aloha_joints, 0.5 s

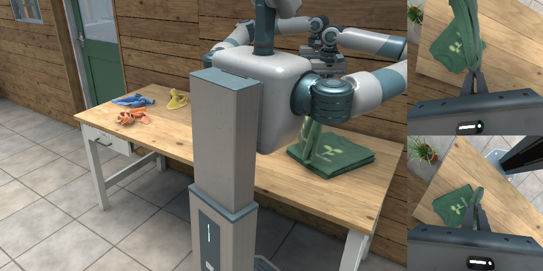R joints 96 19 -76 130 105 -99 67, 389 -29 1152, 0 0 -100, -71 70 0, 9. L joints 98 34 -83 110 100 -98 123, 549 135 1152, 0 0 -100, -72 70 0, 8. Torso joints 787. Base. Camera -713 -669 1648, 54 70 -47, 78 -63 -3
[1.709, 0.593, -1.446, 1.927, 1.742, -1.717, 2.150, 0.06, 1.675, 0.326, -1.322, 2.263, 1.828, -1.726, 1.174, 0.07, 0.787, 0.000, 0.000, 0.000]

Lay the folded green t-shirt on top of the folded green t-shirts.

[1.731, 0.652, -1.470, 2.085, 1.775, -1.680, 2.512, 0.03, 1.687, 0.399, -1.350, 2.301, 1.829, -1.699, 0.865, 0.04, 0.787, 0.000, 0.000, 0.000]
